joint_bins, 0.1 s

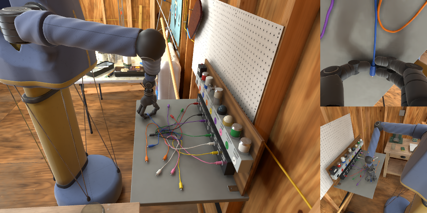R joints 89 1 -126 108 -53 -10 -32, 508 135 3, -5 5 -100, -70 -71 0, 10, tips 0 -19 158, 15 11 160, -15 16 160. Torso joints 854. Base. Camera 874 -969 837, -21 81 -54, 97 26 1

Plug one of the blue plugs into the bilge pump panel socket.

128 128 128 128 128 128 128 15 128 128 128 128 127 128 128 128 128 128 128 128 128
